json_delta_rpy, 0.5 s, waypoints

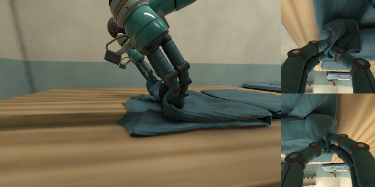R 549 -239 94, -12 -58 -81, 97 -23 2, 1, tips 0 -11 147, 12 7 147, -12 8 148. L 332 -178 92, -12 -56 -82, 97 -24 2, 0, tips 0 9 147, 12 -7 148, -12 -6 148. Base. Head -22 12. Camera 174 -35 119, 91 -37 -21, -37 -93 0

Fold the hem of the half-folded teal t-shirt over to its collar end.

{"right": {"position": {"x": 4.2, "y": 16.3, "z": -22.7}, "rotation": {"roll": -5.3, "pitch": 2.1, "yaw": -0.6}, "grip": 0.00, "thumb": {"thumb_x": 0.0, "thumb_y": 16.7, "thumb_z": -7.8}, "index": {"index_x": 0.0, "index_y": -12.1, "index_z": -5.5}, "middle": {"middle_x": 0.0, "middle_y": -13.2, "middle_z": -5.8}}, "left": {"position": {"x": 3.8, "y": 16.7, "z": -23.0}, "rotation": {"roll": -5.7, "pitch": 2.2, "yaw": -0.8}, "thumb": {"thumb_x": 0.0, "thumb_y": -17.0, "thumb_z": -7.6}, "index": {"index_x": 0.0, "index_y": 13.1, "index_z": -5.8}, "middle": {"middle_x": 0.0, "middle_y": 13.1, "middle_z": -6.3}}, "base": {"forward": 0.0, "left": -0.3, "turn_left": 0.0}, "head": {"pan": 0.1, "tilt": 0.0}}
